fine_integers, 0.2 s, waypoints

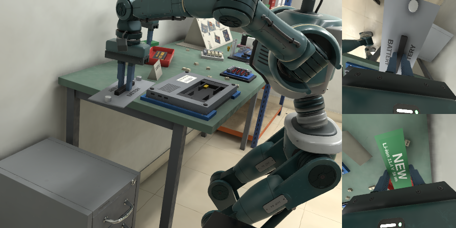R 586 -318 94, 0 0 -100, 90 -44 0, 52. L 517 262 107, -1 0 -100, 98 -18 0, 13. Base. Camera 296 1243 461, 8 -92 -39, -98 -14 12
58648,-31797,9423,26597,16661,33,5153,51686,26158,10668,-24086,-20143,86,1311,0,0,0

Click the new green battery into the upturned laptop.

58640,-31776,9492,26567,16802,96,4171,51570,26114,10715,-24137,-20051,210,9,-168,-750,-103
